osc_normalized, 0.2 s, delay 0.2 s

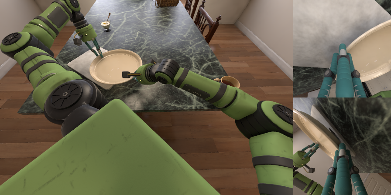R 311 336 76, -1 76 -65, 2 -65 -76, 9. L 284 612 79, 4 -29 -96, 90 -40 16, 18. Camera 99 47 453, 37 36 -86, 69 -72 0

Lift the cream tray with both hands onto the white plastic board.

[-0.014, 0.027, -0.031, 0.001, 0.001, 0.011, 1.00, -0.023, 0.024, -0.033, 0.000, 0.000, 0.000, 1.00]
